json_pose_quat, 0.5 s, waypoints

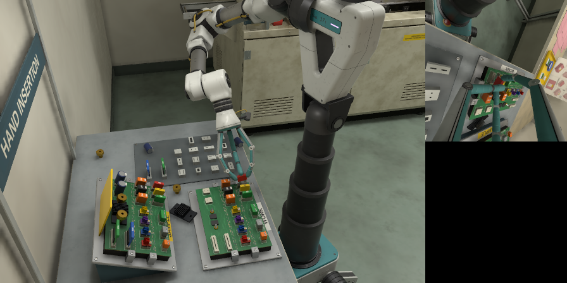R 283 -14 68, 4 63 -78, 36 72 60, 27, tips 0 17 188, 18 10 201, -19 11 201. Base. Camera 758 748 892, -35 -71 -61, -89 45 -1
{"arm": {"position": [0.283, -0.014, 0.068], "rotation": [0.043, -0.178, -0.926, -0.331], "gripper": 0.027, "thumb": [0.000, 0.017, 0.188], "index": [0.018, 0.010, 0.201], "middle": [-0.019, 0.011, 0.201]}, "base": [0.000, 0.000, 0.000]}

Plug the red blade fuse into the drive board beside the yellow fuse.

{"arm": {"position": [0.285, -0.014, 0.064], "rotation": [0.062, -0.185, -0.921, -0.338], "gripper": 0.012, "index": [0.005, 0.009, 0.197], "middle": [-0.005, 0.010, 0.198]}}
